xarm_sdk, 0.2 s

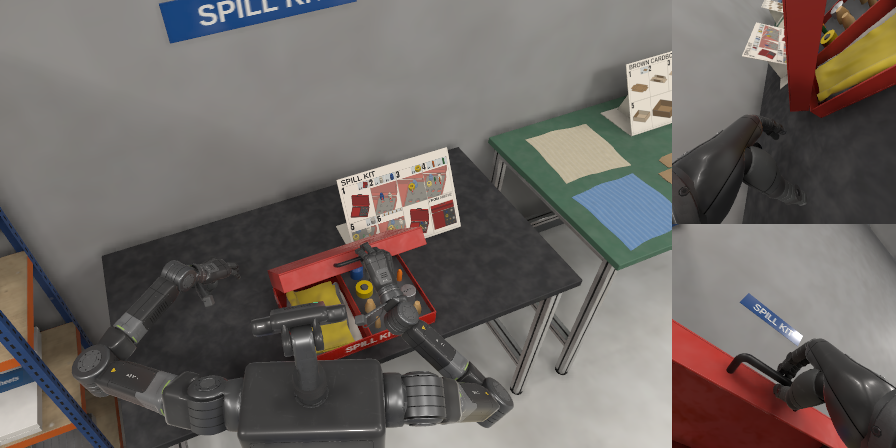R 487 -114 322, 87 35 -34, 31 12 94, 2, tips 15 37 124, 23 54 125, 6 54 124, -10 41 58, -22 41 53. L 514 312 170, 24 10 -96, -68 73 -10, 90, tips 15 6 125, 24 -99 126, 6 -99 126, -10 -40 66, -21 -39 60. Base. Camera -533 -98 1484, 70 3 -71, 0 -100 -5
right.set_servo_cartesian([487.2, -113.8, 321.7, 109.6, -0.2, 111.8])
right.set_gripper_position(21)
right.move_thumb(15.2, 36.7, 124.4)
right.move_index(23.3, 54.0, 124.7)
right.move_middle(6.3, 54.0, 124.5)
right.move_ring(-9.7, 41.4, 58.4)
right.move_little(-22.3, 40.8, 52.9)
left.set_servo_cartesian([514.0, 312.1, 169.6, -174.4, 14.2, -135.8])
left.set_gripper_position(796)
left.move_thumb(15.2, 5.7, 124.6)
left.move_index(23.9, -99.3, 125.7)
left.move_middle(5.9, -98.9, 125.8)
left.move_ring(-9.9, -40.3, 65.9)
left.move_little(-21.4, -38.9, 59.6)
base.move(0.0, 0.0, 0.0)

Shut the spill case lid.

right.set_servo_cartesian([468.4, -120.8, 305.0, 107.8, -0.2, 111.9])
right.set_gripper_position(4)
right.move_thumb(15.9, 39.5, 124.2)
right.move_index(23.4, 54.0, 124.7)
right.move_middle(6.3, 54.2, 124.6)
right.move_ring(-9.8, 41.5, 58.0)
right.move_little(-22.1, 41.3, 52.4)
left.set_servo_cartesian([514.1, 312.2, 169.6, -174.4, 14.2, -135.8])
left.set_gripper_position(792)
left.move_thumb(15.3, 5.3, 124.6)
left.move_index(23.8, -99.3, 125.7)
left.move_middle(5.9, -99.1, 125.8)
left.move_ring(-10.0, -40.3, 65.8)
left.move_little(-20.8, -39.1, 59.0)
base.move(0.0, 0.1, 0.0)
